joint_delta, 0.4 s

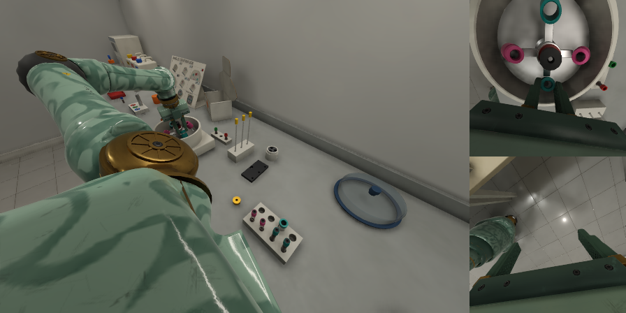R joints 92 31 80 94 48 132 8, 199 -677 196, 0 0 -100, 0 -100 0, 110. L joints 75 124 -89 86 133 -79 77, 160 715 136, 11 -1 -99, 99 11 11, 25. Torso joints 286. Base. Head 65 43. Camera 122 75 526, 31 66 -68, 91 -42 0

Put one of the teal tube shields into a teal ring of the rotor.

L504500491504497511501494 B500500500
